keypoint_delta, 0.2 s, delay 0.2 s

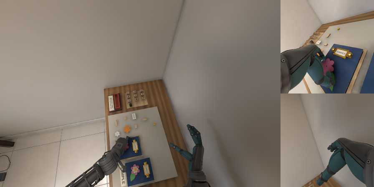R 185 558 96, -46 38 80, 66 -46 59, 96, tips 15 -12 123, 21 106 124, 4 106 125, -13 107 122. L -104 852 84, 1 100 2, -33 2 -94, 26, tips 16 -19 106, 16 -74 108, 6 -45 65, -10 -42 58. Base. Camera 900, 0 87 50, 100 0 0

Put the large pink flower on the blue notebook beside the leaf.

R500500500 L500505500505500514495500486t500496499i501504499m500500500r500501501 B500500500
